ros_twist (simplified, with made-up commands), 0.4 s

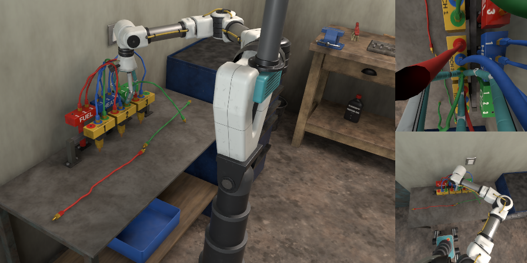R 601 -245 170, 2 0 -100, 82 -57 1, 7, tips 0 -7 196, 7 8 198, -11 7 198. Base. Camera -289 876 929, 38 -76 -53, -87 -49 8

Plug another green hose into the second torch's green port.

twist: {linear: {x: 0.004, y: 0.003, z: 0.008}, angular: {x: 0.00, y: 0.00, z: 0.00}}
gripper: {position: 0.050}
thumb: {thumb_x: 0.000, thumb_y: 0.000, thumb_z: 0.000}
index: {index_x: 0.000, index_y: 0.000, index_z: 0.000}
middle: {middle_x: 0.000, middle_y: 0.000, middle_z: 0.000}
cmd_vel: {linear: {x: 0.000, y: 0.000}, angular: {z: 0.000}}
